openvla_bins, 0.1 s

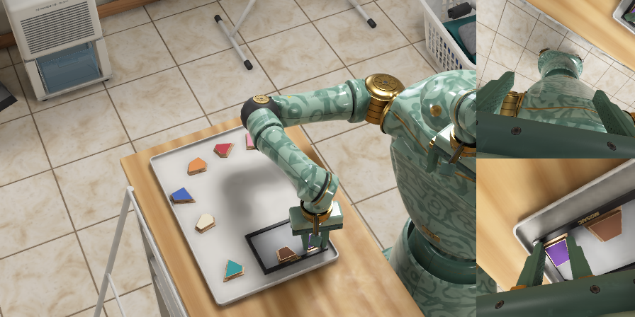R 173 191 1778, 4 64 77, -99 14 -6, 30. L 425 50 1530, 4 63 77, -65 -57 50, 110. Camera 1530, -4 -63 -77

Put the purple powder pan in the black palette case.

128 128 128 128 128 128 56 128 128 128 128 128 128 255
